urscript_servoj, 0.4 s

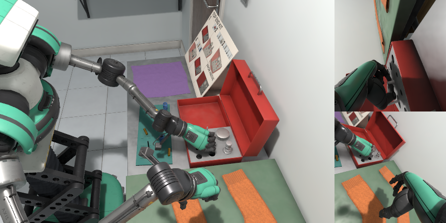R joints 45 58 -15 99 74 -82 -11, 543 -338 192, 0 0 -100, 87 49 0, 57, tips 15 2 126, 19 94 127, 5 53 106, -10 41 66, -22 39 60. L joints 66 9 -77 73 1 -50 5, 663 -62 50, 72 37 -59, -48 88 -4, 2, tips 17 -34 106, 19 -56 109, 7 -45 63, -10 -43 57, -22 -42 52. Torso joints 235. Base. Camera 448 -660 836, 6 71 -70, 99 -12 -3
servoj([0.7906, 1.0171, -0.2648, 1.7246, 1.2880, -1.4244, -0.1860]) # right
rq_move(104) # right
set_thumb([0.015, 0.002, 0.126]) # right
set_index([0.019, 0.094, 0.127]) # right
set_middle([0.005, 0.053, 0.106]) # right
set_ring([-0.010, 0.041, 0.066]) # right
set_little([-0.022, 0.039, 0.060]) # right
servoj([1.1492, 0.1556, -1.3420, 1.2767, 0.0127, -0.8768, 0.0889]) # left
rq_move(251) # left
set_thumb([0.017, -0.034, 0.106]) # left
set_index([0.019, -0.056, 0.109]) # left
set_middle([0.007, -0.045, 0.063]) # left
set_ring([-0.010, -0.043, 0.057]) # left
set_little([-0.022, -0.042, 0.052]) # left
set_torso([0.235])
set_base([0.000, 0.000, 0.0000])

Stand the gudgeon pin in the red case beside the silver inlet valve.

servoj([0.7916, 1.0165, -0.2653, 1.7238, 1.2877, -1.4247, -0.1863]) # right
rq_move(65) # right
set_thumb([0.015, -0.012, 0.124]) # right
set_index([0.015, 0.106, 0.124]) # right
set_middle([0.006, 0.043, 0.074]) # right
set_ring([-0.010, 0.041, 0.065]) # right
set_little([-0.021, 0.039, 0.060]) # right
servoj([1.1490, 0.1553, -1.3423, 1.2746, 0.0120, -0.8753, 0.0895]) # left
rq_move(255) # left
set_thumb([0.018, -0.038, 0.104]) # left
set_index([0.020, -0.049, 0.105]) # left
set_ring([-0.010, -0.043, 0.056]) # left
